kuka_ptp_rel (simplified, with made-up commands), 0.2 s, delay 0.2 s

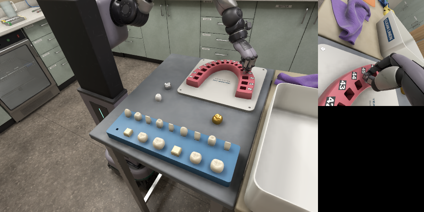R joints 152 33 -71 108 -54 -16 105, 131 -619 52, 1 0 -100, -57 -82 0, 0, tips 17 40 101, 15 46 105, 5 38 53, -8 36 47. Torso joints 771. Base. Camera -553 -708 477, 58 46 -67, 52 -84 -13

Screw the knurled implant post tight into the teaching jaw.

PTP_REL {A1 1.44, A2 -0.32, A3 -0.56, A4 -0.62, A5 0.22, A6 -1.08, A7 -1.27}
SET_thumb({thumb_x -1.6, thumb_y -22.5, thumb_z 7.1})
SET_index({index_x -3.3, index_y 23.5, index_z 8.2})
SET_middle({middle_x 0.1, middle_y -1.0, middle_z 5.3})
SET_ring({ring_x 0.0, ring_y 0.3, ring_z 3.8})
